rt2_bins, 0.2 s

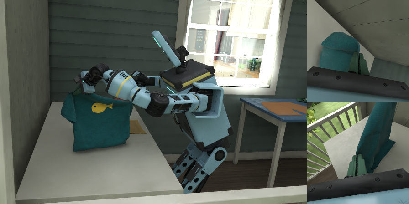R 397 0 1060, 39 73 -56, 88 -48 -1, 2. L 729 161 1160, 53 -57 -63, 17 -66 74, 3. Base. Camera 723 1634 1514, -26 -93 -26, -97 25 8

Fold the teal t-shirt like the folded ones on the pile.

0 125 140 117 124 130 133 255 124 143 115 126 130 122 249 128 128 128
